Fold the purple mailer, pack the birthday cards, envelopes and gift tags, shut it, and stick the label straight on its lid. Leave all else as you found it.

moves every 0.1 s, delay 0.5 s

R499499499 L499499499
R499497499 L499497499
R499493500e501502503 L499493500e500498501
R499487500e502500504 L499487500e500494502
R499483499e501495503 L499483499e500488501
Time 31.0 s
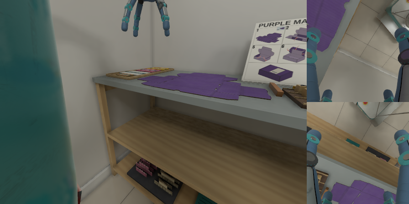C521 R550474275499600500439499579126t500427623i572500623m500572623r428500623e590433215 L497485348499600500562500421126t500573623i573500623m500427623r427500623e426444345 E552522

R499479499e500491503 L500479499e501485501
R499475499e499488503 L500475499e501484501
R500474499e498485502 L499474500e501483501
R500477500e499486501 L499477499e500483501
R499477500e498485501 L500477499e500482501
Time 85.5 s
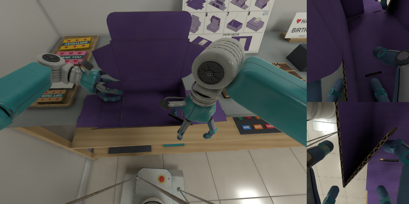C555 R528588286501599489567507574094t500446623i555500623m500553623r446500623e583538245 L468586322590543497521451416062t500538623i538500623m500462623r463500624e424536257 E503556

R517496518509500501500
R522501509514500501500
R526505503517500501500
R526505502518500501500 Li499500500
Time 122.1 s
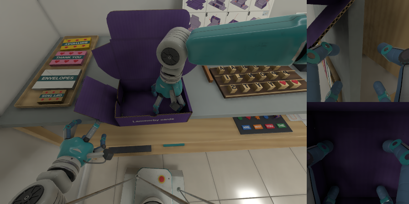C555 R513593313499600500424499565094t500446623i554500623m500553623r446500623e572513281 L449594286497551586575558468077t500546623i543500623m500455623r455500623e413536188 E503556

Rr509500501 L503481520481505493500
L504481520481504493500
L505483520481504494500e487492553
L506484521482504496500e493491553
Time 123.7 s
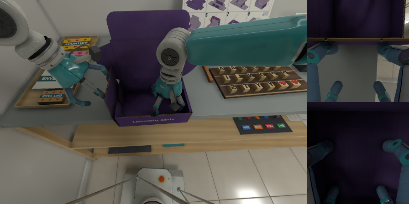C555 R513594313500600500424499565094t500446623i554500623m500553623r446500623e572513280 L458570306533594510573482434076t500545623i545500623m500455623r455500623e389526252 E503556

Rr510500502 L523508503t500502500
L520513502500500501500
L516517502501500503500t500503500
L511518503504499503500
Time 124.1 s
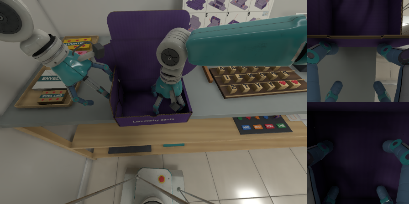C555 R513594313500600500424499565094t500446623i554500623m500554623r446500623e572513280 L462569307536593506571477434076t500545623i545500623m500455623r455500623e391526253 E503556

L506518503507498504500
L502516503507498506500
Rr510500501 L500514504505498508500
Ri491500502 L499513505504498510500
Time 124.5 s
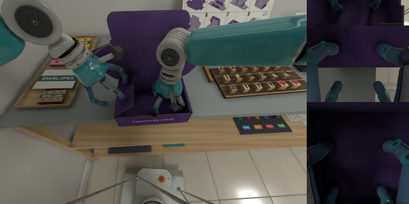C555 R513594313500600501424499565094t500446623i554500623m500554623r446500623e572513280 L471573307536593504571475434076t500544623i544500623m500455623r455500623e398529257 E503556

L497512505503499511500t500499501
L495511504502499510500t500498501
Rr510500501 L494511504500499510500t500497500
L494512503496499515500t500496500
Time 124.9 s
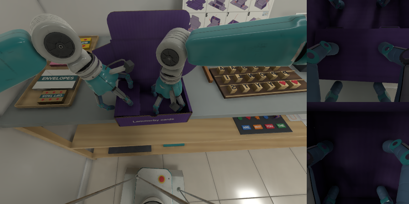C555 R513593313500600501424499565094t500446623i554500623m500554623r446500623e572513280 L473580309530595512573485434079t500547623i545500623m500455623r455500623e402531256 E503556

L495513502495499516500t500495500
L495512501497499510500
Ri490500501 L495510500t500499500i495500500m500505500r505500500
L497506500t500502500
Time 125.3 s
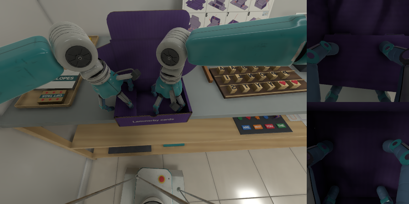C555 R513593313500600500424499565094t500446623i554500623m500554623r446500623e572513280 L472585310516597516576498435080t500548623i545500623m500455623r455500623e406531258 E503556

Li500500501m500505500r505500500
L500503500i501500500m500505500r505500500
Lm500505500r505500500
L501501500m500505500r505500500
